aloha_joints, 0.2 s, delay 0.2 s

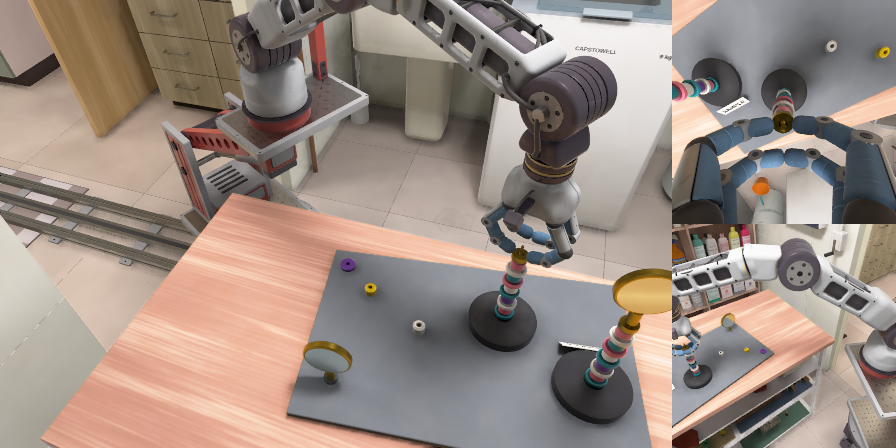R joints 4 52 52 0 76 166, 1006 -50 1037, 1 1 -100, -98 -18 -1, 17, tips 18 -17 131, 18 16 131, -18 7 127, -18 -7 127. Torso joints 429. Base. Camera 1229 -546 1607, -57 41 -71, 64 76 -7
[0.071, 0.906, 0.907, 0.008, 1.323, 2.892, 0.14, 0.018, -0.017, 0.131, 0.018, 0.016, 0.131, -0.018, 0.007, 0.127, -0.018, -0.007, 0.127, 0.429, 0.000, 0.000, 0.000]

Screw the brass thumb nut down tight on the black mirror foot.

[0.070, 0.905, 0.912, 0.010, 1.315, 2.926, 0.22, 0.018, -0.023, 0.131, 0.018, 0.023, 0.131, -0.018, 0.014, 0.128, -0.018, -0.014, 0.127, 0.429, 0.000, 0.000, 0.000]
